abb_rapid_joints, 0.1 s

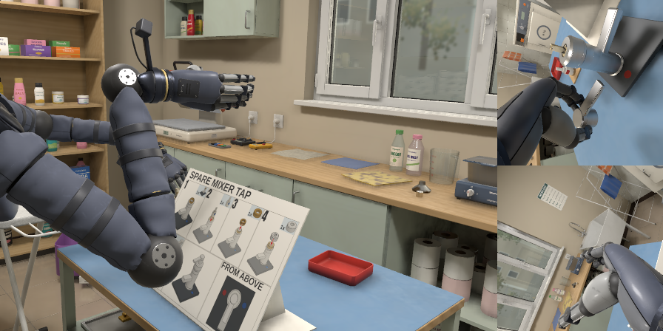R joints 46 16 -21 142 -3 -96 127, 522 -142 504, 79 60 10, 61 -78 -17, 96, tips 15 -12 123, 21 106 124, 4 106 125, -13 107 122, -28 104 102. L joints 60 59 -67 83 107 -50 -89, 612 306 120, 47 2 -88, -5 100 0, 26, tips 15 -25 124, 24 -66 125, 6 -67 125, -10 -42 56, -22 -42 51. Torso joints 737. Base. Camera 65 -1023 527, 50 84 -21, 86 -50 3
T_ROB_R: MoveAbsJ [45.6,16.4,-21.0,141.6,-2.7,-95.6,127.2], vmax, fine, tool0;
T_ROB_R: g_MoveTo 96.0;
T_ROB_R: Set_thumb [14.9,-12.1,123.1];
T_ROB_R: Set_index [21.1,105.6,124.2];
T_ROB_R: Set_middle [3.9,106.3,125.3];
T_ROB_R: Set_ring [-12.6,106.7,121.6];
T_ROB_R: Set_little [-28.1,104.4,102.2];
T_ROB_L: MoveAbsJ [60.1,59.3,-67.0,82.7,107.4,-49.9,-88.7], vmax, fine, tool0;
T_ROB_L: g_MoveTo 26.5;
T_ROB_L: Set_thumb [14.8,-25.1,123.9];
T_ROB_L: Set_index [23.9,-66.1,125.3];
T_ROB_L: Set_middle [6.3,-67.0,125.2];
T_ROB_L: Set_ring [-10.2,-42.4,56.0];
T_ROB_L: Set_little [-21.9,-41.5,50.9];
Set_torso [736.7];
Set_base [0.0,0.0,0.0];

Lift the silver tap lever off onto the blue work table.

T_ROB_L: MoveAbsJ [55.7,56.7,-66.1,77.1,109.0,-47.9,-95.4], vmax, fine, tool0;
T_ROB_L: g_MoveTo 11.7;
T_ROB_L: Set_thumb [16.3,-46.5,117.9];
T_ROB_L: Set_index [22.5,-57.0,122.6];
T_ROB_L: Set_middle [5.9,-56.6,121.6];
T_ROB_L: Set_ring [-10.1,-42.9,56.1];
T_ROB_L: Set_little [-21.3,-40.8,51.3];
Set_base [0.1,0.0,0.0];
